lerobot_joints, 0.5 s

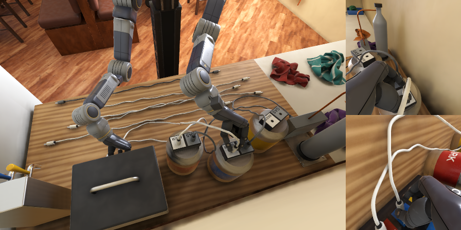R joints 31 47 -6 56 38 -80 -141, 647 -399 54, 70 -26 -66, -4 91 -41, 3, tips 17 34 124, 16 59 125, 7 45 63, -10 43 56, -22 42 51. L joints -33 83 13 12 -63 -76 129, 755 -14 227, 65 -12 -75, -18 -98 0, 3, tips 16 -34 124, 16 -59 125, 7 -45 62, -10 -43 56, -22 -42 51. Torso joints 566. Base. Camera 885 -254 736, -50 15 -85, 28 96 0
{"right_j1.pos": 31.1, "right_j2.pos": 46.7, "right_j3.pos": -6.1, "right_j4.pos": 55.5, "right_j5.pos": 37.8, "right_j6.pos": -80.4, "right_j7.pos": -141.0, "right_grip.pos": 3, "right_thumb_x.pos": 16.7, "right_thumb_y.pos": 33.5, "right_thumb_z.pos": 124.0, "right_index_x.pos": 15.8, "right_index_y.pos": 58.6, "right_index_z.pos": 125.0, "right_middle_x.pos": 6.6, "right_middle_y.pos": 44.9, "right_middle_z.pos": 62.5, "right_ring_x.pos": -9.7, "right_ring_y.pos": 43.1, "right_ring_z.pos": 55.8, "right_little_x.pos": -21.8, "right_little_y.pos": 41.5, "right_little_z.pos": 51.0, "left_j1.pos": -32.6, "left_j2.pos": 83.0, "left_j3.pos": 13.0, "left_j4.pos": 11.9, "left_j5.pos": -63.1, "left_j6.pos": -75.7, "left_j7.pos": 128.9, "left_grip.pos": 3, "left_thumb_x.pos": 16.4, "left_thumb_y.pos": -34.4, "left_thumb_z.pos": 123.7, "left_index_x.pos": 15.6, "left_index_y.pos": -59.5, "left_index_z.pos": 125.3, "left_middle_x.pos": 6.8, "left_middle_y.pos": -45.1, "left_middle_z.pos": 62.4, "left_ring_x.pos": -9.9, "left_ring_y.pos": -43.0, "left_ring_z.pos": 56.0, "left_little_x.pos": -22.0, "left_little_y.pos": -42.2, "left_little_z.pos": 50.9, "t1.pos": 566.2, "forward.pos": 0.0, "left.pos": 0.0, "turn_left.pos": 0.0}

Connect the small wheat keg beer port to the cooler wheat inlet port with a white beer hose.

{"right_j1.pos": 31.0, "right_j2.pos": 47.0, "right_j3.pos": -6.1, "right_j4.pos": 55.0, "right_j5.pos": 37.8, "right_j6.pos": -80.1, "right_j7.pos": -141.1, "right_grip.pos": 1, "right_thumb_x.pos": 16.7, "right_thumb_y.pos": 62.5, "right_thumb_z.pos": 111.0, "right_index_x.pos": 20.8, "right_index_y.pos": 30.5, "right_index_z.pos": 111.3, "right_middle_x.pos": 6.5, "right_middle_y.pos": 44.6, "right_middle_z.pos": 63.2, "right_ring_x.pos": -9.8, "right_ring_y.pos": 43.4, "right_ring_z.pos": 55.6, "right_little_x.pos": -21.3, "right_little_y.pos": 41.0, "right_little_z.pos": 51.6, "left_j1.pos": -32.4, "left_j2.pos": 83.8, "left_j3.pos": 12.4, "left_j4.pos": 8.8, "left_j5.pos": -63.6, "left_j6.pos": -75.1, "left_j7.pos": 130.5, "left_grip.pos": 0, "left_thumb_x.pos": 17.4, "left_thumb_y.pos": -63.4, "left_thumb_z.pos": 110.7, "left_index_x.pos": 21.6, "left_index_y.pos": -30.3, "left_index_z.pos": 111.2, "left_middle_x.pos": 6.7, "left_middle_y.pos": -45.2, "left_middle_z.pos": 62.4, "left_ring_x.pos": -10.0, "left_ring_y.pos": -42.8, "left_ring_z.pos": 55.8, "left_little_x.pos": -21.7, "left_little_y.pos": -42.3, "left_little_z.pos": 50.9, "t1.pos": 566.0, "forward.pos": -0.2, "left.pos": 0.0, "turn_left.pos": 0.0}
